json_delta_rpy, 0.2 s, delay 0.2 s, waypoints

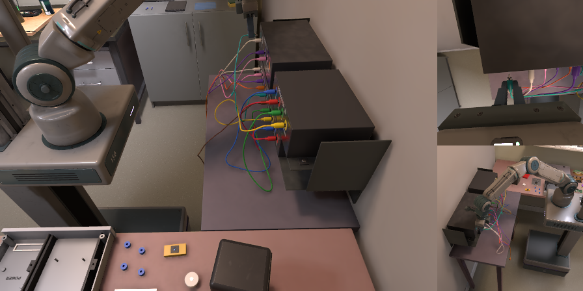R 563 440 1030, 11 0 -99, 1 -100 0, 11. Base. Camera 477 -540 1427, -4 71 -70, 100 1 -4

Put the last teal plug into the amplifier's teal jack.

{"arm": {"position": {"x": 16.2, "y": 0.8, "z": -0.2}, "rotation": {"roll": 0.5, "pitch": -0.1, "yaw": 0.4}, "grip": 0.00}}
